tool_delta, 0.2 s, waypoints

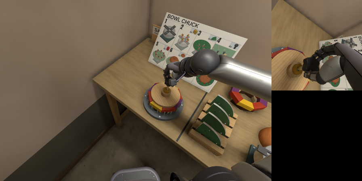R 145 417 351, 1 100 -1, -33 1 94, 34, tips 13 16 104, 21 62 105, 5 62 105, -9 36 47. Base. Head -6 54. Camera 1450, 0 81 58, 100 0 0

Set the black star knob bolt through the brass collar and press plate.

R500501524500500500485t505543480i496476492m499477491r500500500 B500500500 E500500
